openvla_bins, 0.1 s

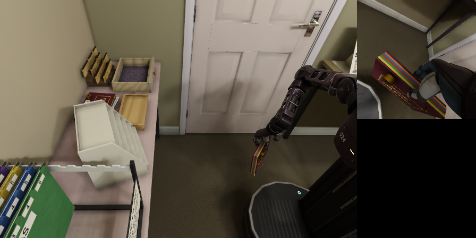R 445 141 1128, 23 79 57, -81 -17 56, 23, tips 12 16 105, 20 53 105, 5 52 105, -8 36 47, -18 35 43. Base. Camera 1466, 3 -71 -70

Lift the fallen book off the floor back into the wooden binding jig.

128 128 128 128 128 128 26 128 128 128 128 128 128 128 128 128 128 128 128 128 128 128 128 128 128
